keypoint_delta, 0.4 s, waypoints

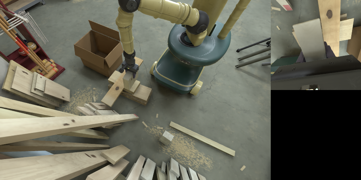R -32 840 616, 1 100 -1, -88 1 47, 48. Camera 1112, 0 87 50, 100 0 0

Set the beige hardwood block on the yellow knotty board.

R450506560490500504508499494
